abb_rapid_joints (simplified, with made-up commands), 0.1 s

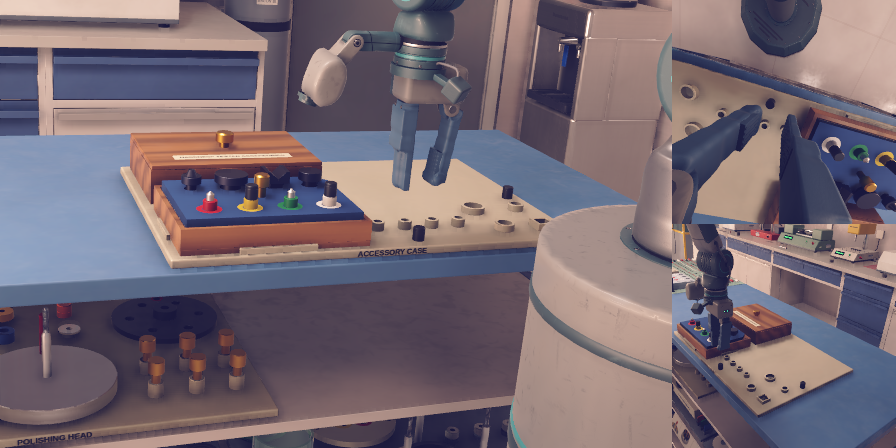R joints -44 26 128 1 26 19, 333 291 96, 0 1 -100, -39 92 1, 29. Torso joints 236. Base. Camera -906 343 455, 94 2 -33, 5 -100 8
MoveAbsJ [-43.6,25.6,127.5,1.3,26.4,19.2], v10, fine, tool0;
g_MoveTo 28.8;
Set_torso [236.3];
Set_base [0.0,0.0,0.0];

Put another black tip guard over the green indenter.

MoveAbsJ [-42.2,28.1,128.8,0.2,22.8,18.9], v200, fine, tool0;
